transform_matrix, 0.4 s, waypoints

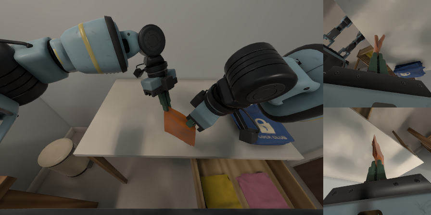R 408 -95 1010, 25 24 -94, -71 71 -1, 4. L 477 -19 1010, -25 -25 -94, 71 -70 0, 4. Base. Head 0 46. Camera 202 0 1291, 70 0 -72, 0 -100 0
right matrix: -0.661 -0.707 0.251 0.408 -0.666 0.707 0.237 -0.095 -0.345 -0.011 -0.938 1.010; gripper: 0.004
left matrix: 0.658 0.710 -0.250 0.477 0.666 -0.704 -0.249 -0.019 -0.352 -0.002 -0.936 1.010; gripper: 0.004
base: 0.000 0.000 0.000
head: 0.000 0.801

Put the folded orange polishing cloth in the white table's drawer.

right matrix: -0.315 -0.941 0.127 0.371 -0.884 0.339 0.322 -0.190 -0.346 -0.011 -0.938 1.010; gripper: 0.006
left matrix: 0.310 0.943 -0.123 0.401 0.885 -0.333 -0.326 -0.091 -0.349 -0.008 -0.937 1.011; gripper: 0.006
head: -0.001 0.801
